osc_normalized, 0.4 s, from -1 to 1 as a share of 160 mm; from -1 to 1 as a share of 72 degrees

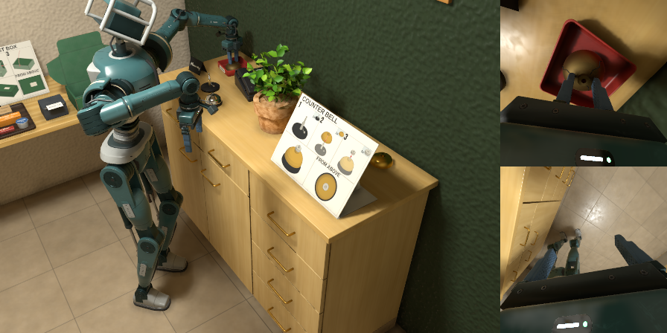R 399 -318 281, 0 0 -100, 0 -100 0, 110. L 272 743 53, 2 0 -100, 55 84 0, 33. Base. Camera 891 -1623 1223, -18 77 -61, 98 21 -3

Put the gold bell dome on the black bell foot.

[0.000, 0.000, 0.000, 0.000, 0.000, 0.000, -1.00, 0.004, -0.238, 0.295, 0.000, 0.000, -0.074, 0.40, 0.000, 0.000, 0.000]
